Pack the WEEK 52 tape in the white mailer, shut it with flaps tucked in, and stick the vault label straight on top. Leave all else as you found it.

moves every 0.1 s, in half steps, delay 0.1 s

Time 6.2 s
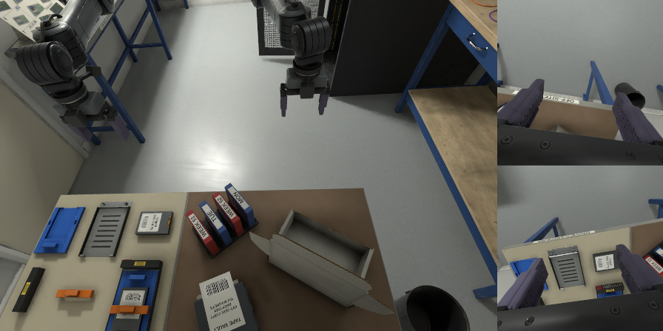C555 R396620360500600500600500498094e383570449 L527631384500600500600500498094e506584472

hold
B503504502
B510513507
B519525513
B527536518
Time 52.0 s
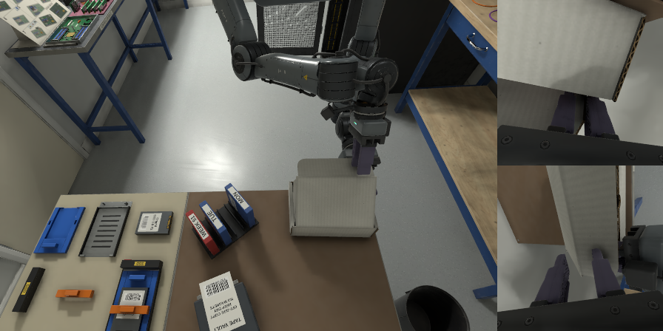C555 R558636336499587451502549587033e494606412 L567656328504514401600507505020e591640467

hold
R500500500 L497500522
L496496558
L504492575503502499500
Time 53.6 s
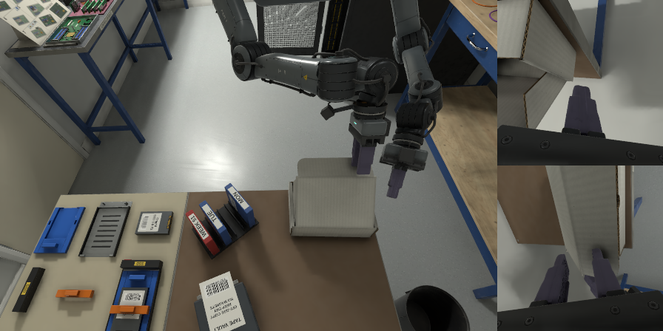C555 R558636336499587451502549587034e494606412 L580655325467553422591496458000e626629452

L490508442525528489500
L477510437522526491500
L461512432520524492500
L454518434517520493500
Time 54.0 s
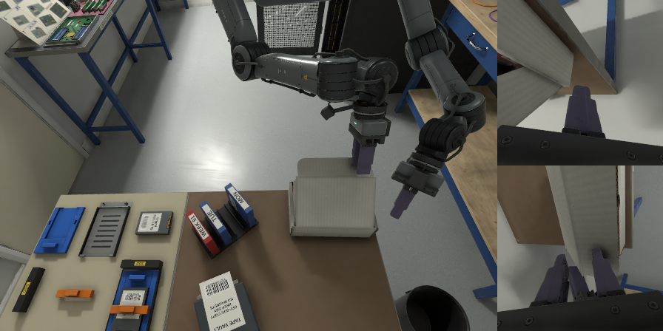C555 R558636336499587451502549587034e494606412 L578657312457568440579497439000e623617427

L453530446513514494500
L460536463508508494500
L478524484
L495508496
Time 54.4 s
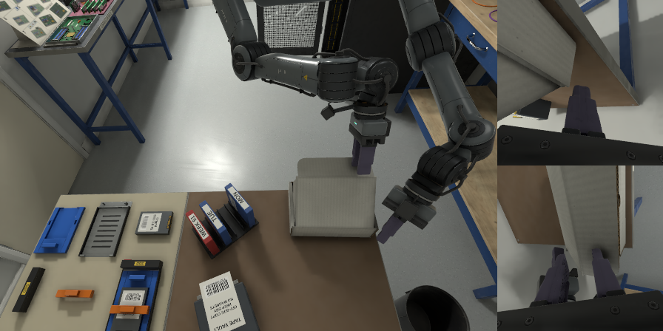C555 R558636336499587451502549587033e494606412 L568663300453575453572500430000e609602407

hold
L502502501500500500500
hold
hold
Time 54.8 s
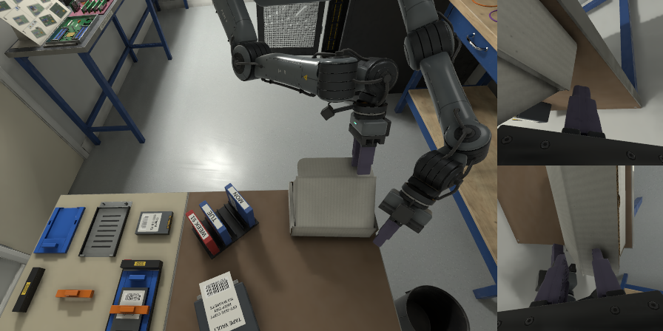C555 R558636336499587451502549587033e494606412 L567664299454575453571500430000e607601406

L492512497500502500500
R500504500 L484522497500504500500
R500514494500502500500 L486514497
R502524488500504500500
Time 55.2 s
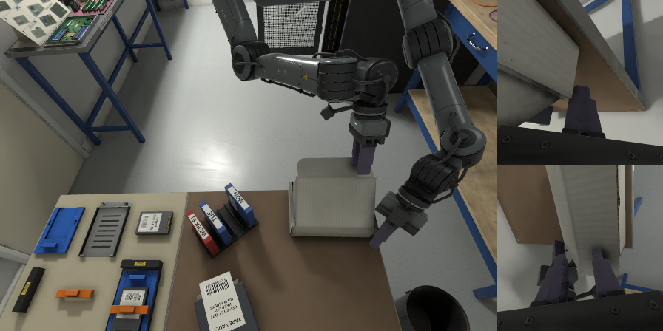C555 R558636336499587451502549587034e494606412 L565667299453575454570500429000e605599404

R501530485497502501500
R501532485494500500500 L502502501
R498532487490502499500
R499532489485502499500
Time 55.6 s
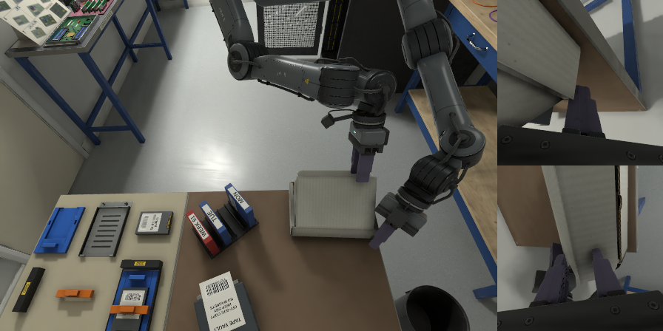C555 R558642334498586449503551586034e491604410 L565666299453575454570500429000e604599404

R499532496477500501500
R500532506470500501500
R498532512472500501500
R499530510474500502500
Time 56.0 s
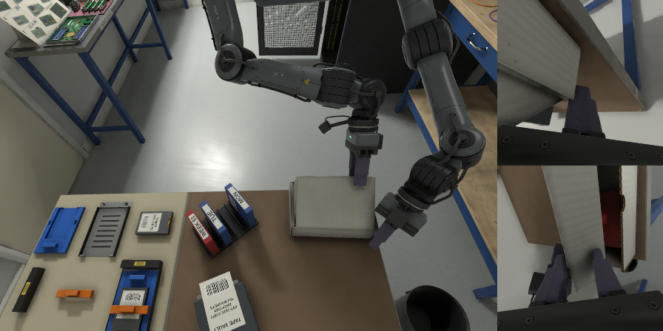C555 R558648334497576435503565576035e483605407 L565667299453575454570500429000e604599404

R497526508475498500500 L499502502
R498524506477498501500
R498524506478500501500
R498522506481500500500
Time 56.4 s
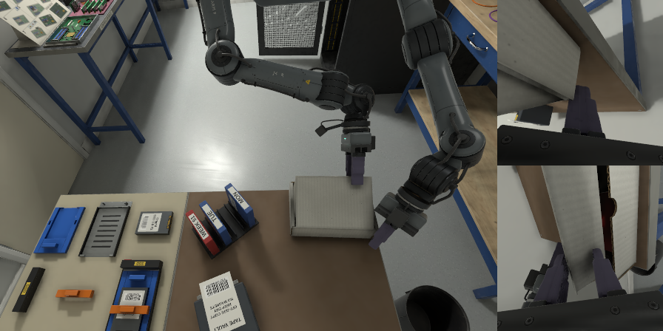C555 R559653336497563422503578563035e477601404 L565667299453575454570500429000e604599404

R497514503489500501500
hold
hold
hold
R498508506515500501500
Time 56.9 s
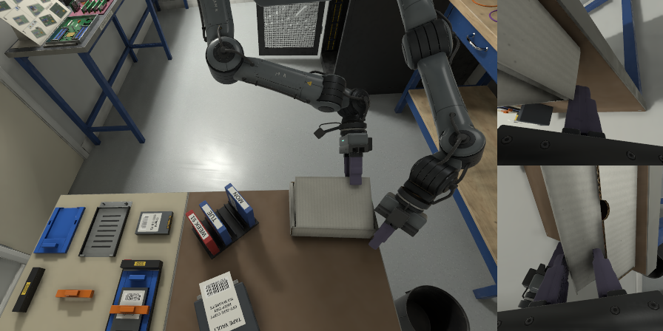C555 R559655337497558418503582557035e477598402 L565667299453575454570500429000e604599404

R499512510527500501500
R498514512532500498500
R499510510534500499500
R499512510534500501500
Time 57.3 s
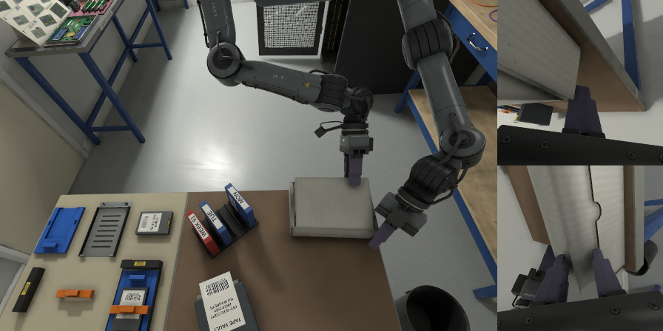C555 R559657339497570429503571570034e477604406 L565667299453575454570500429000e604599404

R499514510534500499500
R499516510534500499500
R499518510532500498500
R501524511530500499500
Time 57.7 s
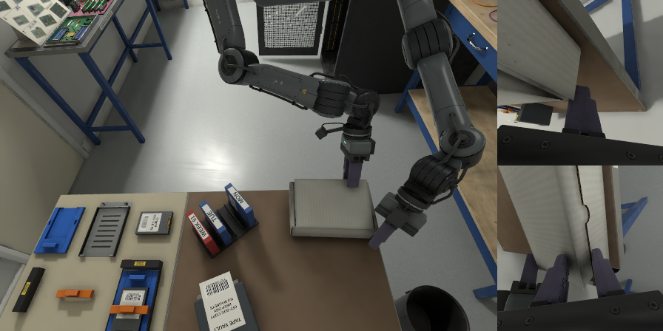C555 R558659340498586449504551586034e485610412 L565667299453575454570500429000e604599404

R501526511527500501500
R502518507517500499500
R501506504
hold
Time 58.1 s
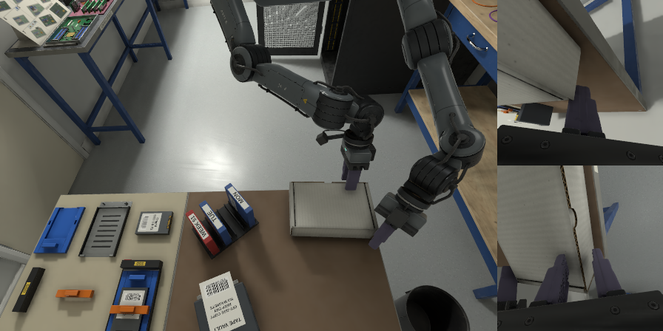C555 R558664342499594466504534594034e492608413 L565667299453575454570500429000e604599404

hold
hold
R490472499496500501525 L501496498
R477446492489500503500 L504490495500502500500
